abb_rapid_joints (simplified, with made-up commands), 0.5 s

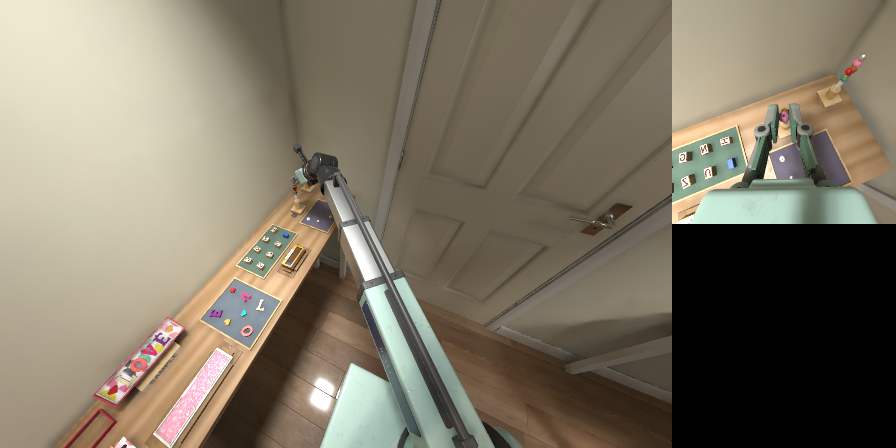R joints -43 97 140 140 26 -53 146, 644 668 1014, 26 72 -64, 94 -34 0, 13. Torso joints 581. Camera 27 203 1569, 61 28 -74, 42 -91 0
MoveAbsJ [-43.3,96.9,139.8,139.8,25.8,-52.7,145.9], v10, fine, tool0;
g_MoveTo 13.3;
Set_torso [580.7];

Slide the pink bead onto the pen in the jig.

MoveAbsJ [-43.7,96.7,145.0,145.0,25.5,-52.4,146.2], v50, fine, tool0;
g_MoveTo 8.6;
